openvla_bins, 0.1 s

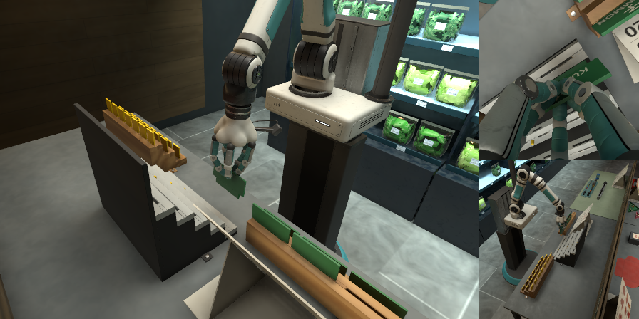R -20 28 782, -10 87 48, -73 26 -63, 13, tips 0 -9 145, 10 -3 149, 8 14 146, -9 14 146, -11 -3 147. Base. Camera 627, 3 -84 -55

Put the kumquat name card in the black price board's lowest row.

120 140 136 128 128 128 0 128 128 128 128 128 128 128 128 128 128 128 128 128 128 128 128 128 128
